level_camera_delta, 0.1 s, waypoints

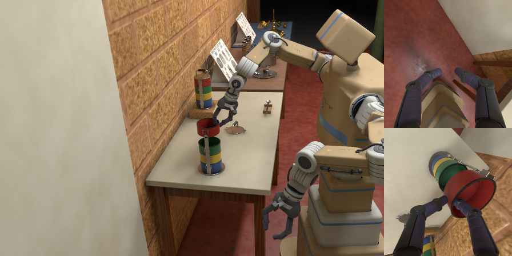R 59 753 1557, -38 91 16, -91 -34 -25, 0, tips 0 -7 145, 0 6 146. L 184 862 952, -43 90 -2, -61 -28 74, 25, tips 0 21 145, 0 -20 146. Base. Camera 1722, -4 44 90, 100 9 0

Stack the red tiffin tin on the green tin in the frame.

R500505501501500500500t500519490i500467477 L500500499500500500501t500501500i500499500 B500500500
